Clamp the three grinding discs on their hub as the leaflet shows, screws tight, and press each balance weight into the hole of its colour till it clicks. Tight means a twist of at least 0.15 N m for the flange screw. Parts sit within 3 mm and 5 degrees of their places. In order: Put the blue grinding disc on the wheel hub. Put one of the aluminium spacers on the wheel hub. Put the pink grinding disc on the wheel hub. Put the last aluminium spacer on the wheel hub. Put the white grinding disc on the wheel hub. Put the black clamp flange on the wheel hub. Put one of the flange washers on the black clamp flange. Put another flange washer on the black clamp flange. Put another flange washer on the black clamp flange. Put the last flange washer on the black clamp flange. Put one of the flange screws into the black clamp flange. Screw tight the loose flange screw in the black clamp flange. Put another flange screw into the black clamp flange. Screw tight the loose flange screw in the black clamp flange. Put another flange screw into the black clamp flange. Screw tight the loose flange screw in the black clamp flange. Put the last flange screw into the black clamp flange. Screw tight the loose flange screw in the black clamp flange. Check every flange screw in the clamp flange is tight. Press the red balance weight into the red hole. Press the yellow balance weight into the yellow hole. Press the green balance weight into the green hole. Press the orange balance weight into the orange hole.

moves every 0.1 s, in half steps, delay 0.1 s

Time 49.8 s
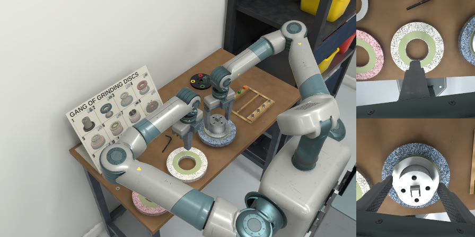C547 R536797522500600500585500553088e611707556 L500787474500600500562500578000e446723406

R494368504501480498460e512440481 L425534399500484500500
R487368500501480498460e501446480 L424536394500484500500
R461406480501480498464e461456480 L424538394500484500500
R430448456500480500500e418466476 L424538397500484500500
R408482429500478500500e384474473 L422538398500482500500
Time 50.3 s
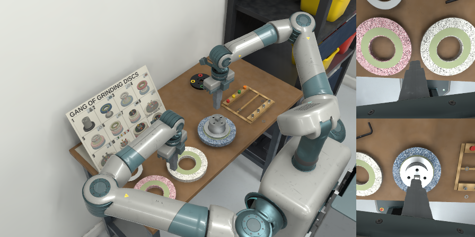C547 R533774522500600500577500564000e612698553 L487794454500600500554500584000e439728384

R401496412500478500500e371480466 L423540396498482499500
R402498401500478500500e370484461 L423538396497482501500
R406500398500480500500e371488453 L427538396499484502500
R408506402500480500500e375496450 L429534401499484502500
R410516403499478502500e379506448 L434532408499484502500
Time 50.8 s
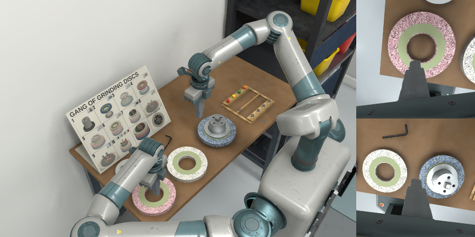C547 R513772504501600500566499575000e586692545 L470802432500600500542500591000e436734354

R411532406499478502500e381518447 L448524426500488500500
R415550412499478502500e386530447 L464518448500492500500
R422568420499478502500 L480508472
R429582428499478502500
R437594434499478502500
